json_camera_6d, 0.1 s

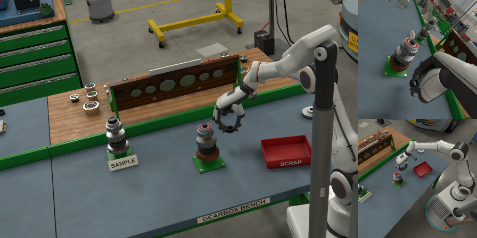R 222 36 2017, 12 84 52, -97 -2 25, 29, tips 22 40 176, 33 91 177, 9 91 177, -15 61 79, -31 59 72. Base. Camera 1249, -12 -84 -53
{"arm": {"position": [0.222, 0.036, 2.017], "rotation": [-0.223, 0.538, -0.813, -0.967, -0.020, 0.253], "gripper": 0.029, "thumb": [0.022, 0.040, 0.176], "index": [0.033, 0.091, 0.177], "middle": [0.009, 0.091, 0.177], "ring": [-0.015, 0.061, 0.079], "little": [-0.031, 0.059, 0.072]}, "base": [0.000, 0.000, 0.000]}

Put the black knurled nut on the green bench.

{"arm": {"position": [0.229, 0.063, 2.035], "rotation": [-0.379, 0.534, -0.756, -0.917, -0.108, 0.383], "gripper": 0.014, "thumb": [0.025, 0.073, 0.165], "index": [0.031, 0.075, 0.172], "middle": [0.008, 0.077, 0.171], "ring": [-0.015, 0.061, 0.079], "little": [-0.030, 0.059, 0.072]}, "base": [0.000, 0.000, 0.000]}
